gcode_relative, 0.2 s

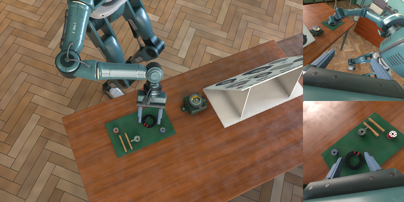R 510 -418 882, 31 -49 -82, -83 -55 1, 65. L 383 97 1143, -25 -80 -54, -97 18 18, 110. Base. Camera 716 -760 1918, -22 36 -91, 79 61 5

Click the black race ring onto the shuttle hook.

T1 G91 G1 X-0.1 Y0.1 Z-1.3
